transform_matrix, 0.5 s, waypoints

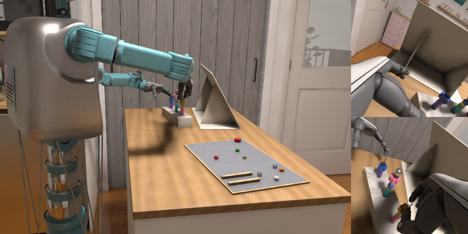R 580 -46 124, -8 16 -98, 92 40 -1, 12, tips 17 28 106, 18 66 108, 7 44 73. L 635 193 95, -8 -92 -37, -99 4 12, 96, tips 15 12 123, 21 -106 124, 4 -106 125. Base. Camera -360 -1256 463, 57 77 -27, 81 -59 2
right matrix: -0.393 0.916 -0.076 0.580 0.903 0.400 0.156 -0.046 0.173 -0.007 -0.985 0.124; gripper: 0.012; thumb: 0.017 0.028 0.106; index: 0.018 0.066 0.108; middle: 0.007 0.044 0.073
left matrix: 0.097 -0.992 -0.084 0.635 -0.378 0.042 -0.925 0.193 0.921 0.121 -0.371 0.095; gripper: 0.096; thumb: 0.015 0.012 0.123; index: 0.021 -0.106 0.124; middle: 0.004 -0.106 0.125
base: 0.000 0.000 0.000

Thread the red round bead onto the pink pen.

right matrix: -0.393 0.916 -0.077 0.579 0.901 0.400 0.165 -0.045 0.182 -0.005 -0.983 0.214; thumb: 0.017 0.028 0.107; middle: 0.007 0.044 0.074
left matrix: 0.097 -0.992 -0.084 0.635 -0.378 0.041 -0.925 0.193 0.921 0.121 -0.371 0.094
